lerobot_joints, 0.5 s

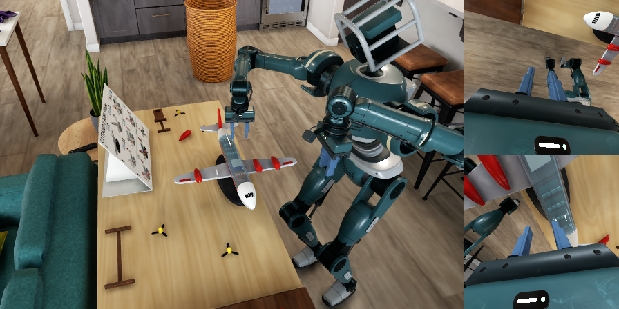R joints 83 63 -80 119 -91 94 -6, 391 -255 169, 0 1 -100, 88 -47 -1, 41. L joints 135 49 -108 103 -59 100 -143, 403 230 377, 1 0 -100, -26 -96 0, 29. Torso joints 375. Base. Camera 1022 782 1069, -39 -67 -64, -87 50 1
{"right_j1.pos": 83.0, "right_j2.pos": 62.6, "right_j3.pos": -80.4, "right_j4.pos": 119.4, "right_j5.pos": -90.6, "right_j6.pos": 94.1, "right_j7.pos": -5.7, "right_grip.pos": 37, "left_j1.pos": 135.2, "left_j2.pos": 49.2, "left_j3.pos": -108.0, "left_j4.pos": 102.9, "left_j5.pos": -58.6, "left_j6.pos": 100.0, "left_j7.pos": -143.4, "left_grip.pos": 26, "t1.pos": 375.0, "forward.pos": 0.0, "left.pos": 0.0, "turn_left.pos": 0.0}

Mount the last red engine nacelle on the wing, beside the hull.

{"right_j1.pos": 83.9, "right_j2.pos": 69.6, "right_j3.pos": -81.6, "right_j4.pos": 100.6, "right_j5.pos": -91.3, "right_j6.pos": 92.9, "right_j7.pos": -21.9, "right_grip.pos": 37, "left_j1.pos": 135.3, "left_j2.pos": 49.1, "left_j3.pos": -108.0, "left_j4.pos": 102.7, "left_j5.pos": -58.6, "left_j6.pos": 100.1, "left_j7.pos": -143.5, "left_grip.pos": 26, "t1.pos": 373.8, "forward.pos": 0.2, "left.pos": 0.1, "turn_left.pos": 0.0}
